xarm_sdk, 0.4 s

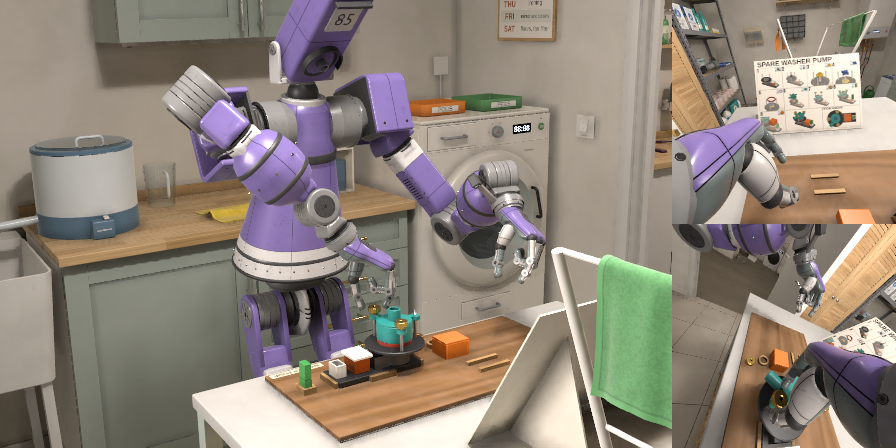R 388 -66 129, 0 0 -100, 43 90 0, 18, tips 15 24 125, 15 70 125, 6 44 74, -10 40 66. L 483 193 163, 11 -46 -88, -97 -25 1, 23, tips 15 -20 125, 15 -73 126, 7 -43 74, -10 -40 66. Base. Camera 1665 -889 665, -84 49 -24, 51 86 -3
right.set_servo_cartesian([388.1, -66.2, 129.4, -179.9, -0.1, 154.7])
right.set_gripper_position(160)
right.move_thumb(15.2, 23.7, 124.6)
right.move_index(14.8, 69.8, 125.2)
right.move_middle(5.9, 43.7, 73.9)
right.move_ring(-10.0, 39.9, 65.6)
left.set_servo_cartesian([483.5, 193.5, 162.8, 179.7, -28.1, -75.4])
left.set_gripper_position(202)
left.move_thumb(14.6, -20.1, 124.7)
left.move_index(15.0, -72.9, 125.5)
left.move_middle(6.5, -43.0, 74.1)
left.move_ring(-9.8, -40.2, 65.9)
base.move(0.0, 0.0, 0.0)

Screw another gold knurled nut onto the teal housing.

right.set_servo_cartesian([389.1, -65.7, 129.4, -180.0, 0.2, 166.5])
right.set_gripper_position(159)
right.move_thumb(15.6, 23.5, 123.8)
right.move_index(14.6, 69.4, 125.2)
right.move_middle(5.8, 44.0, 74.3)
right.move_ring(-10.0, 40.4, 65.1)
left.set_servo_cartesian([483.6, 193.0, 163.3, 179.7, -28.1, -75.4])
left.set_gripper_position(203)
left.move_thumb(14.7, -19.9, 124.6)
left.move_index(15.0, -72.7, 125.5)
left.move_middle(6.5, -43.1, 74.3)
left.move_ring(-9.8, -40.5, 65.4)
base.move(0.1, 0.0, 0.0)
